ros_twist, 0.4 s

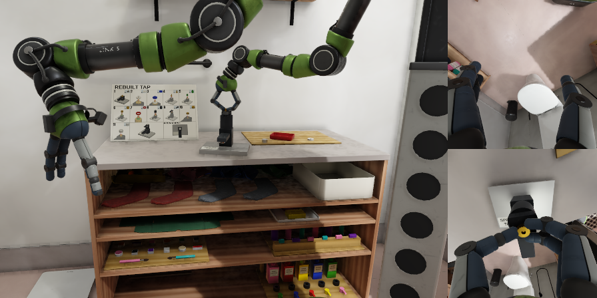R 633 -195 169, 0 0 -100, -89 -45 1, 7, tips 0 -13 127, 12 11 130, -12 9 129. L 443 593 129, 0 0 -100, -100 0 0, 126, tips 0 75 145, 12 -74 147, -12 -74 147. Base. Camera -142 906 344, 56 -79 -24, -81 -58 1

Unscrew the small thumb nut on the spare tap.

right_twist: {linear: {x: -0.002, y: 0.000, z: 0.002}, angular: {x: 0.00, y: 0.01, z: 1.70}}
right_gripper: {position: 0.000}
right_thumb: {thumb_x: 0.000, thumb_y: -0.010, thumb_z: 0.008}
right_index: {index_x: 0.000, index_y: 0.008, index_z: 0.007}
right_middle: {middle_x: 0.000, middle_y: 0.010, middle_z: 0.007}
left_twist: {linear: {x: 0.000, y: 0.000, z: 0.000}, angular: {x: 0.00, y: 0.00, z: 0.00}}
left_gripper: {position: 0.126}
left_thumb: {thumb_x: 0.000, thumb_y: 0.000, thumb_z: 0.000}
left_index: {index_x: 0.000, index_y: 0.000, index_z: 0.000}
left_middle: {middle_x: 0.000, middle_y: 0.000, middle_z: 0.000}
cmd_vel: {linear: {x: 0.000, y: 0.000}, angular: {z: 0.000}}
